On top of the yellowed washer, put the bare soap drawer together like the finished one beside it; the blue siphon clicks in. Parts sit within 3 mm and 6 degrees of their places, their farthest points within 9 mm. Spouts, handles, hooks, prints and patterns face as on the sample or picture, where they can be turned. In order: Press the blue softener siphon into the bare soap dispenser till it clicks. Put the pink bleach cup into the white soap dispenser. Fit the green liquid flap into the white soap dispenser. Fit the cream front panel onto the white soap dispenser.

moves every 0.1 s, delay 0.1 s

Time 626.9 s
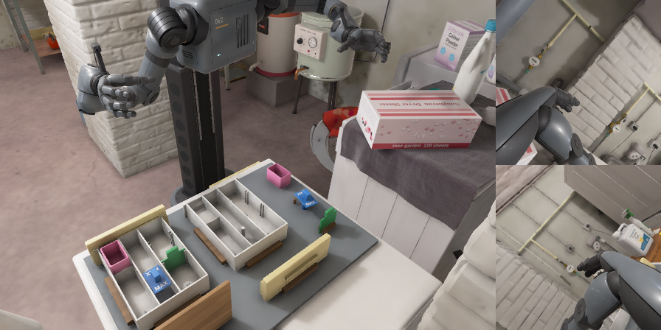C539 R441593430598492480480496402096t517487622i529606624m506607625r482607621e410646538 L588589489455509411413519545096t517513622i529394624m506393625r482393621e587590629

hold
R500497500 L500497500
R500490500e499491500 L500490500e500490500
R500482500e500482500 L500482500e500482500
R500478500e500478500 L500477500e500478500
R500478500e500479500 L500478500e500478500
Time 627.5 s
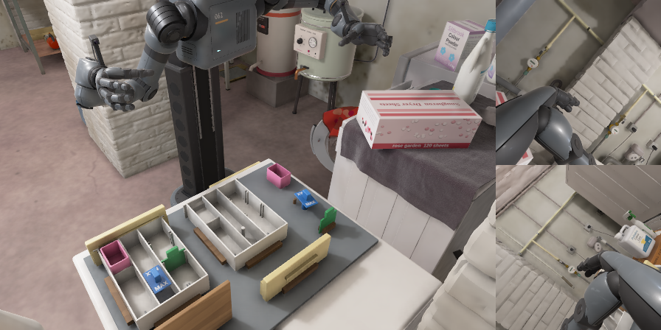C539 R441587430598493480480496402096t517487622i529606624m506607625r482607621e409642537 L588583489456509411413519545096t517513622i529394624m506393625r482393621e587586629

R500481500e502480501 L500481500e500481500
R500489500e503486502 L500489500e500488500
hold
L500500500
R500499500
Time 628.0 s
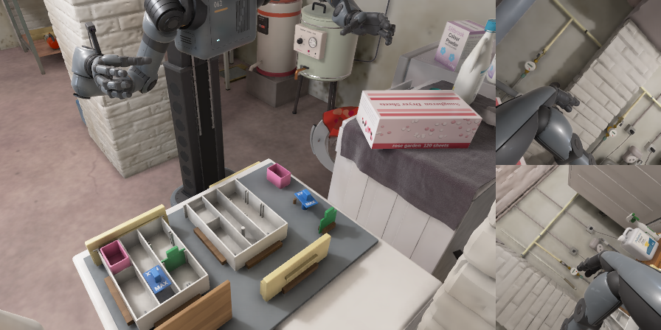C539 R441581430598493480480496402096t517487622i529606624m506607625r482607621e410633538 L588577489455509411413518545096t517513622i529394624m506393625r482393621e587578629

hold
hold
B500500499
B501500494
B501500486
B502500476
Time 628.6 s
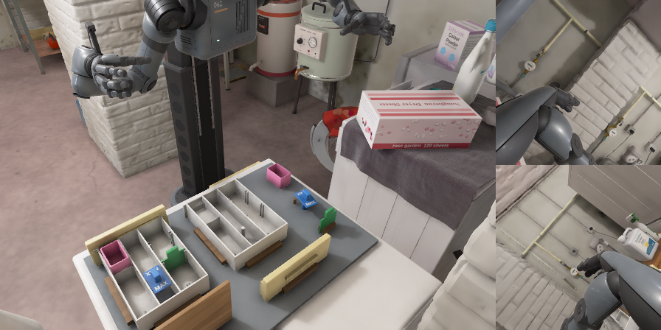C539 R440580430598492479479496402096t517487622i529606624m506607625r482607621e410633538 L588576488455509411413519546096t517513622i529394624m506393625r482393621e587578629

R499500500 L499500499 B502500469
B503500462
R499500500 B504500456
R499500500 B504500450
L500500499 B504500445
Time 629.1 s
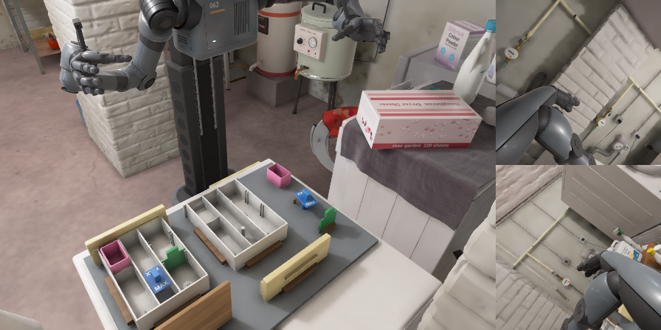C539 R424580434594492467467496406096t517487622i529606624m506607625r482607621e407633545 L577576473444509417419519556096t517513622i529394624m506393625r482393621e595577612

B505500439
R499500500 B506500433
B506500429
L499500499 B506500425
B506499422
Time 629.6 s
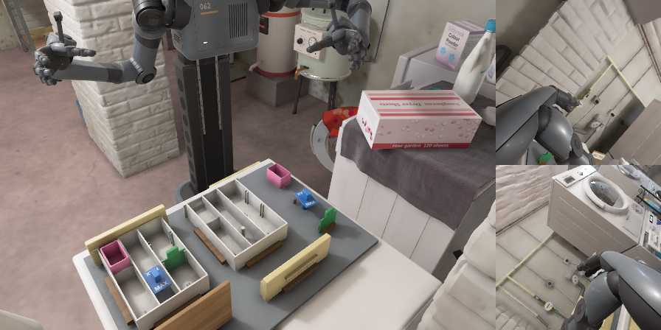C539 R395580446584493446446496416096t517487622i529606624m506607625r482607621e405633558 L553577448426509433435519574096t517513622i529394624m506393625r482393621e603577579

R499500501 B507499420
B507499418
B507499417
B507499417
B507499418
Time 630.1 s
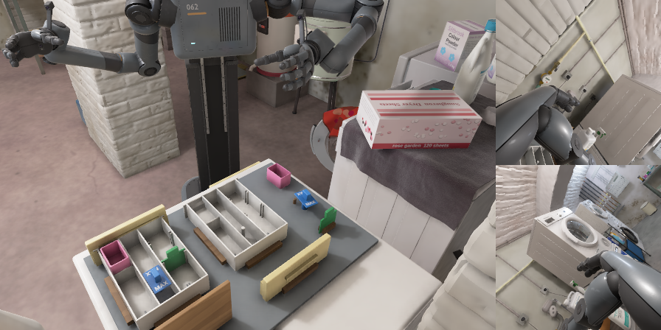C539 R363580472563493423423496437096t517487622i529606624m506607625r482607621e406633575 L514576425409509459461519590096t517513622i529394624m506393625r482393621e602577535

B506499420
B506499422
B506499424
B506499428
B506499433
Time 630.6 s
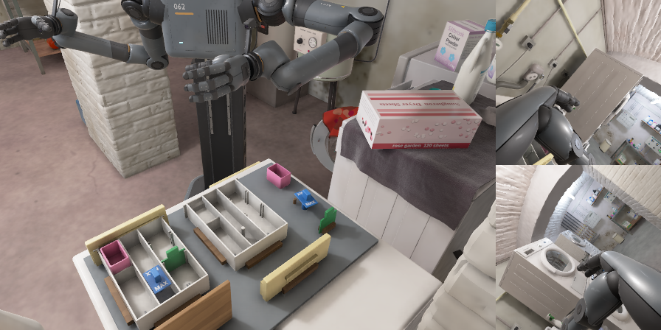C539 R341580506537493407407496463096t517487622i529606624m506607625r482607621e413633592 L470576416401509488490519598096t517513622i529394623m506393625r482393621e588577494

L501500500 B505499438
B504499443
R501500500 B504499449
B504500455
B503500462
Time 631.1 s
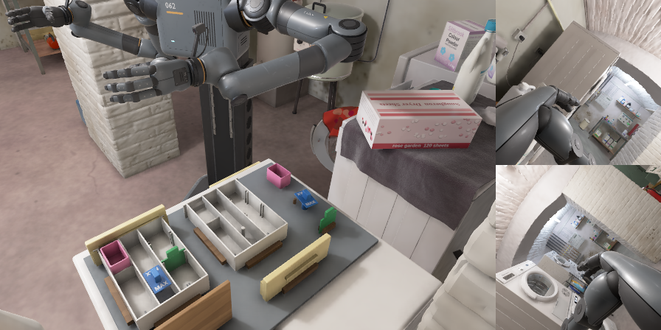C539 R331580536515493401401496486096t517487622i529606624m506607625r482607621e422633602 L436576418401509511513519597096t517513622i529394623m506393625r482393621e568577466

R500499499 L501500499 B502500469
B502500476
B502500483
R500500499 L501500500 B501500491
L501500500
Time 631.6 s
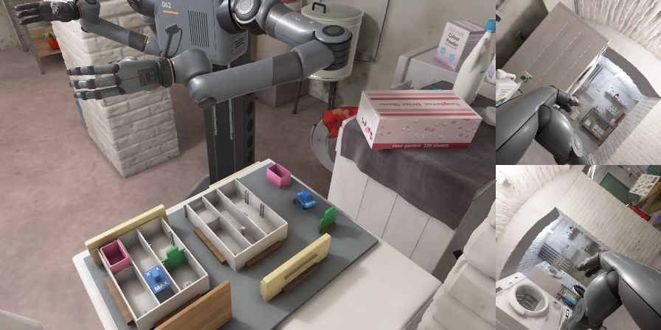C539 R329580551503492400400496497096t517487622i529606624m506607625r482607621e427633606 L421576421403509522524519595096t517513622i529394623m506393625r482393621e557577455

hold
hold
hold
hold
hold
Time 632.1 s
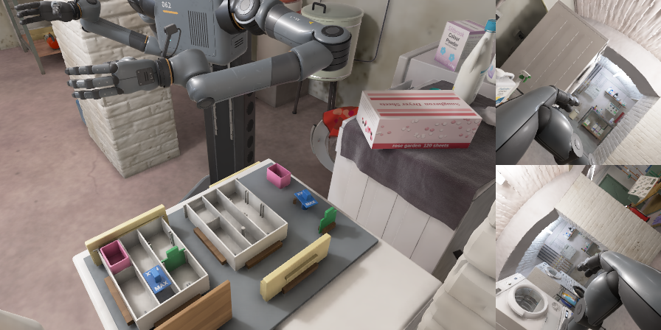C539 R329580551503492400400496497096t517487622i529606624m506607625r482607621e427633606 L420576422403509523524519595096t517513622i529394623m506393625r482393621e557577455

Lm500505500r500501500
Lm500529496r502518501
Lm500553478r504547491
Li500501500m500553461r505562462
Lm500532456r503546447
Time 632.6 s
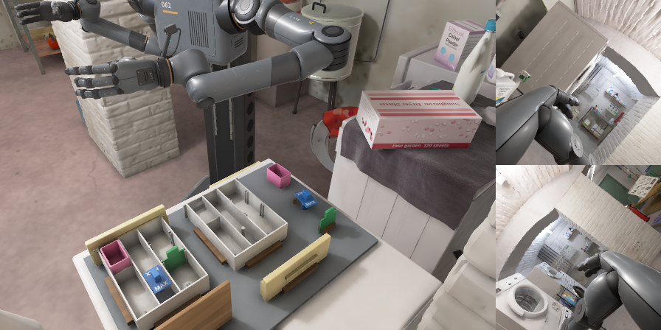C539 R329580551503492400400496497096t517487622i529606624m506607625r482607621e427633606 L420576422403509523524519595087t517513622i529394623m506424619r484414621e557577455

Lm500512471
hold
Lr500500494
hold
L500500501
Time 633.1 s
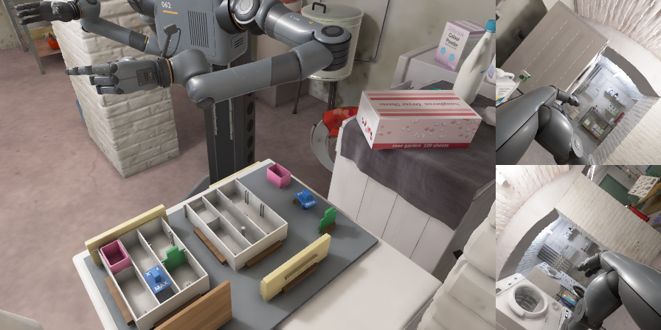C539 R329580551503493400400496497096t517487622i529606624m506607625r482607621e427633606 L420576421403509523524519595071t517513622i529395624m506456575r487460568e557577455

L500501504501501500500
L500502507501503499500
L500504511502504499500
L501506513503505498500
L503506514503505497500
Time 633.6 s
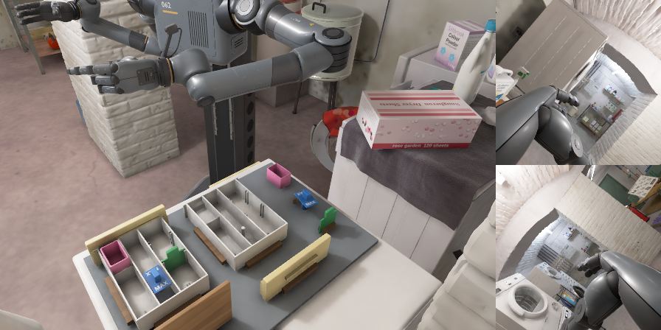C539 R329580551503493400400496497096t517487622i529606624m506607625r482607621e427633606 L420578425404510526527517595071t517513622i529395624m506456575r487460567e558579456

L506508513503504497500
L509509511504503496500e508526514
L514512507504502494500e509526517
L519514501504499493500e511525521
L525517495505496492500e512524524
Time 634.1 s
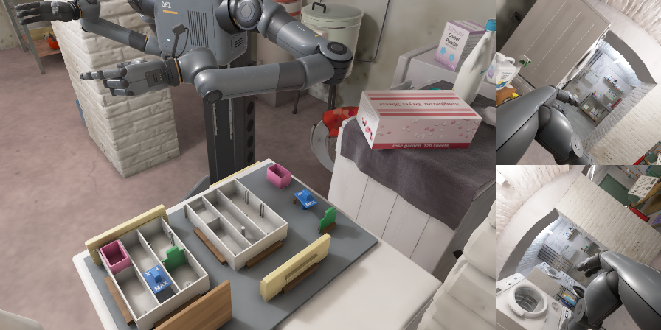C539 R329580551503493400400496497096t517487622i529606624m506607625r482607621e427633606 L425583431407515533534508594071t517513622i529395624m506456575r487460567e562591462

L532520489505492490500e513522528
L539523483505489489500e514520532
L546525478506485488500e515517535
L554527475506482487500e515514537
L561528474506480486500e514510537
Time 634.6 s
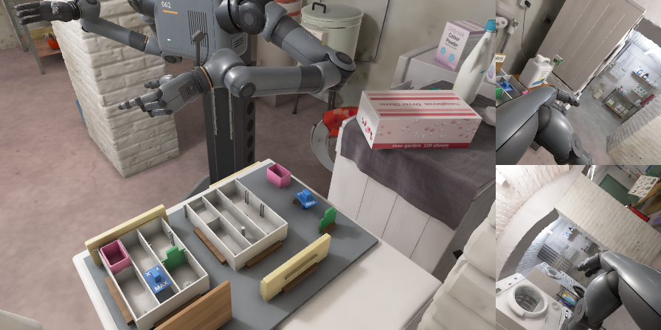C539 R329580551503493400400496497096t517487622i529606623m506607625r482607621e427633606 L445595423406530518517493598071t517513622i529395624m506456575r487460567e569603479

L566528475507478485500e513506537
L569525479507477486500e512502536
L571521483507477487500e511499535
L568518488506478488500e509497531
L562514492505480489500e507496527
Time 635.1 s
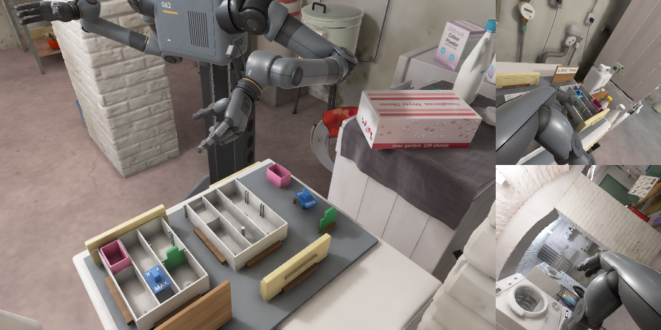C539 R329580551503492400400496497096t517487622i529606624m506607625r482607621e427633606 L482611409417553486472481594071t517513622i529395624m506456575r487460567e576606500

L553510495504483491500
L541506498503486493500
L528504500502490494500
L515502500
L505500499500499499500
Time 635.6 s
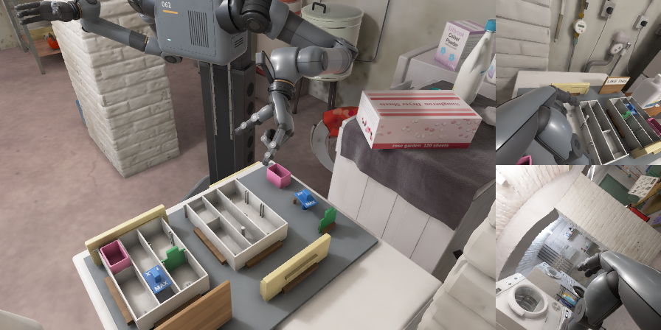C539 R329580551503492400400496497096t517487622i529606624m506607625r482607621e427633606 L510616406433567467442481579071t517513622i529395624m506456575r487460567e579603512

hold
hold
hold
hold
Lt500497501i500502501
L504502500
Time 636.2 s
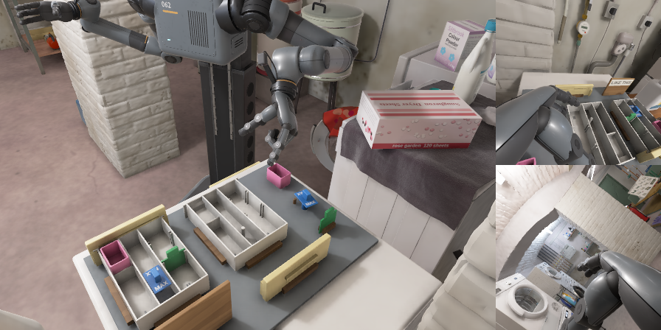C539 R329580551503492400400496497096t517487622i529606624m506607625r482607621e427633606 L512616406434567466441482579071t517513622i529395624m506456575r487460567e579603512

L511506499500499499500i500504502
L522511498i500505501
L532516497500499499500t500493502i499510502m500500498r500500498
L540520497501498499500t500495501i500502500m500500499r500499500
L545523496501498498500t500495500i500498498
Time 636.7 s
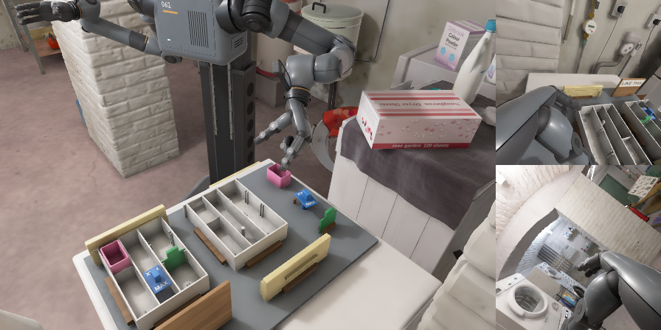C539 R329580551503492400400496497096t517487622i529606624m506607625r482607621e427633606 L523622405436568466440482578059t517507624i528407627m506456574r487460566e580603518

L545524495501498498500t500497500m500500501r500500501e498503515
L543522496t500496499i500500498
L534520497500499499500t500496500i500502499
L524517498500499498500t500496500i500505500
L513516499t500496500i500505500
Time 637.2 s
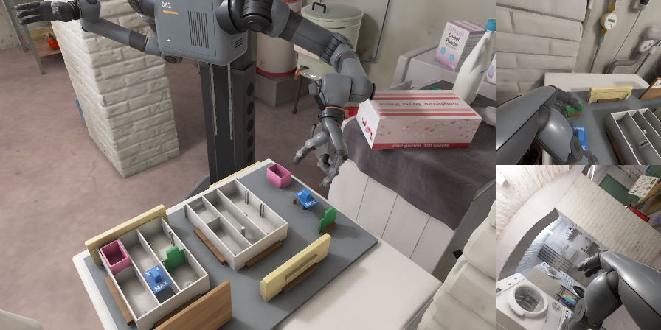C539 R329580551503492400400496497096t517487622i529606624m506607625r482607621e427633606 L545634403438571465437483576053t517501624i528406625m506456575r487460567e579604525

L504514500t500491501i500508501m500500499r500500499
L501508500500499500500t500498500i500502500m500499500r500500499
L500502500t500494500i500507500m500500499
Lt499502500i500498500m500500501r500500501
Li500498500r500500501
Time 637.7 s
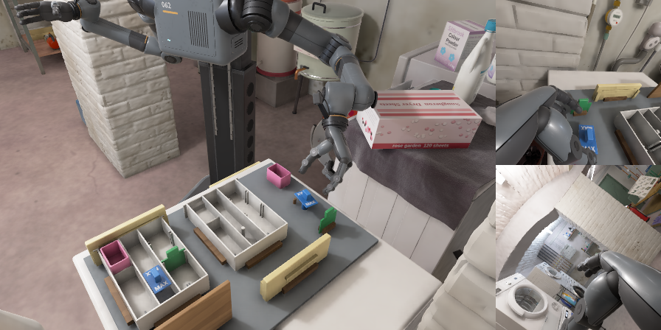C539 R329580551503493400400496497096t517487622i529606624m506607625r482607621e427633606 L547639402439571465436483575042t517494624i527414625m506456574r487460566e578605526

L499501499t500501500i500499500
L497505497t500495500i499507500m500500499r500500499
L495510495501501501500t500501500i500501500m500500499r500500499
L493514493t500498500i500502500r500500499
L492517493t500496500i500503500m500500501r500500501
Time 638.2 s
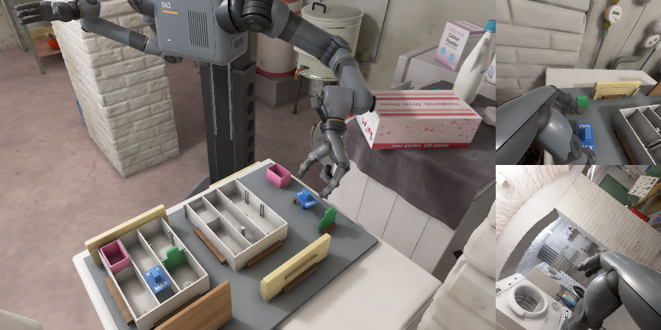C539 R329580551503492400400496497096t517487622i529606624m506607625r482607621e427633606 L546642401438571466437482576042t517494624i527415625m506456574r487460566e578605524

L492514495t500492500i499510500r500500501
L495510497t500492500i499511500
L497505499t500492499i499511499
Lt500493499i499513499
L500500500t500492500i499513500
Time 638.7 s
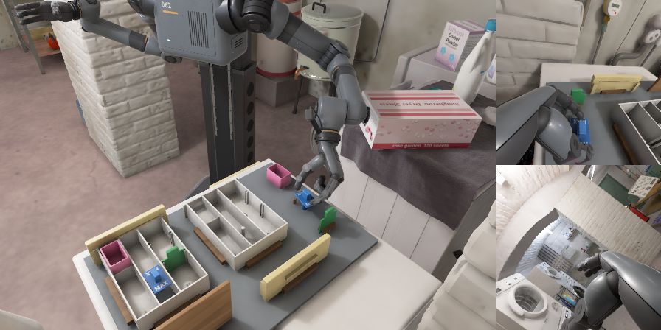C539 R329580551503493400400496497096t517487622i529606624m506607625r482607621e427633606 L543648399438571466437482576025t517484624i526428625m506456575r487460567e577608521

Lt500491500i499511500
Lt500490500i500505500
Lt500489500i500504500
Lt500499499i500503499
Lt501492497i499514495m500500498r500500498
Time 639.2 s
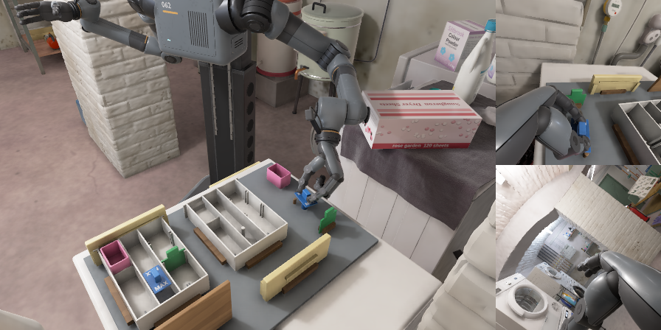C539 R329580551503492400400496497096t517487622i529606624m506607625r482607621e427633606 L543648399438571466437482576009t517473624i525438626m506456575r487460567e577608521

Lt502482494i498524489m500500497r500500497
Lt503473491i498527487
Lt504473491i498525488m500500497r500500497
Lt506471490i498525487m500500497r500500497
Lm500500497r500500497
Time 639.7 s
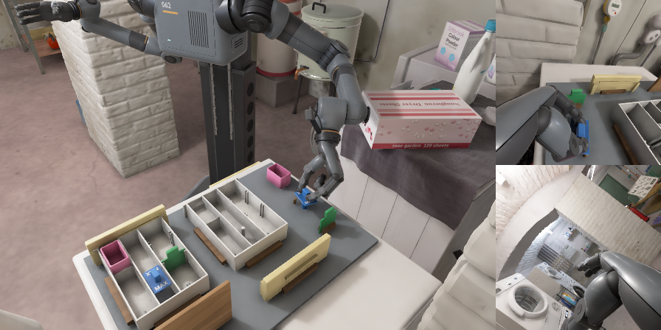C539 R329580551503492400400496497096t517487622i529606624m506607625r482607621e427633606 L543648399438571466437482576007t514474623i524443624m506456572r487460563e577608521

Lm500500497r500500497
hold
Lm500500497r500499497
hold
Lt507472491m500500497r500499498
L500499500
L500494500t508472490m500499498r500499499
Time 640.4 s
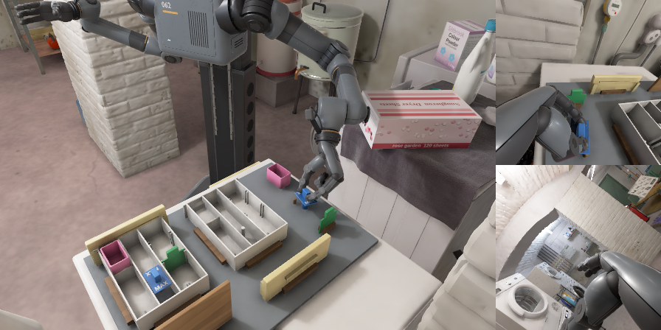C539 R329580551503492400400496497096t517487622i529606624m506607625r482607621e427633606 L543648399438571466437482576007t514473623i524443624m506456566r487459558e577608521

L500486500
L500474500
L498466499e504492496
L491471495500499500500
L483480489500497500500
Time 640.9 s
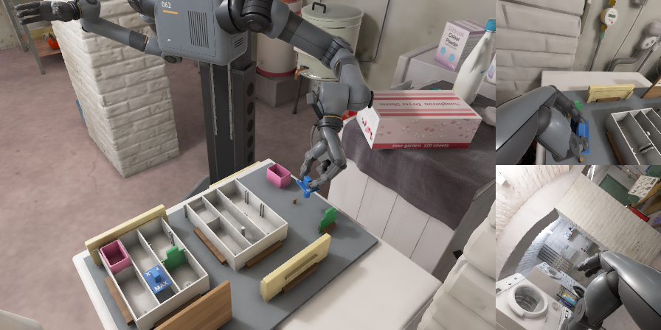C539 R329580551503492400400496497096t517487622i529606624m506607625r482607621e427633606 L542636399439571465437482575008t515473623i524443624m506455564r487458557e578605521

L471489482500496500500
L462497476501495500500
L456500472501494500500
L454500471500493500500e485510452
L454499472499492500500e480512452
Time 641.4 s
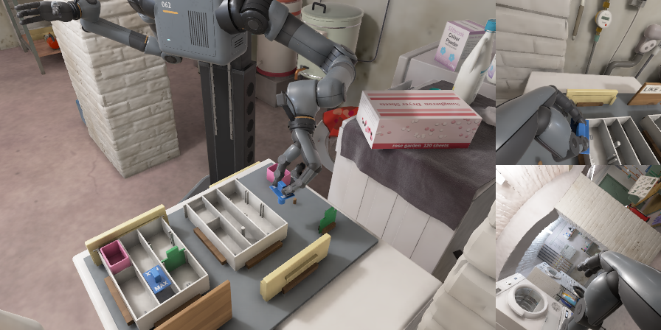C539 R329580551503493400400496497096t517487622i529606624m506607625r482607621e427633606 L523632386442571460430481569008t515473623i524443624m506455564r487458557e577606504

L457499473500493500500e477510454
L465501478500495500500
L474503484500496500500
L486508492500497500500t509472490i498526487m500500499r500499499
L494510497
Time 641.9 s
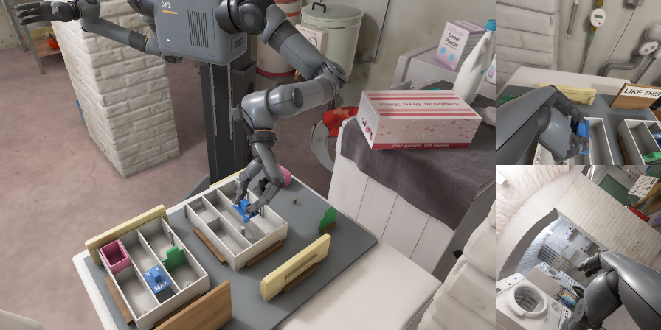C539 R329580551503493400400496497096t517487622i529606624m506607625r482607621e427633606 L504633374446571454423481561008t515473623i524443624m506455564r486458557e566611482

L498507500
hold
hold
hold
L501502500499500498500
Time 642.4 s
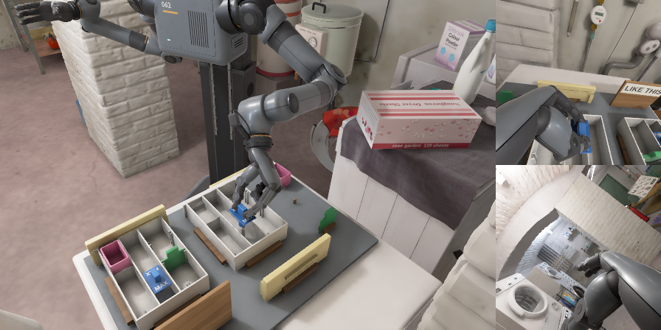C539 R329580551503493400400496497096t517487622i529606624m506607625r482607621e427633606 L503635374447571454423481561008t518473623i524442625m506455563r486457556e564612481

L501504500499500497500
L500506500
L500506499
L500507500t505472490i498527486
L500506500
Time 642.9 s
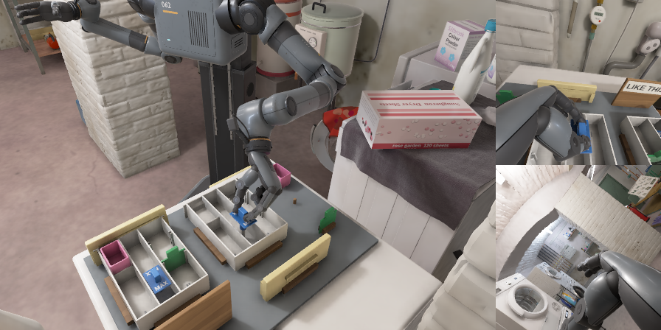C539 R329580551503493400400496497096t517487622i529606624m506607625r482607621e427633606 L504638373449572453422484561008t518473623i524442625m506455563r486457556e564612481

L500504500
hold
hold
hold
L500504500
L500509500
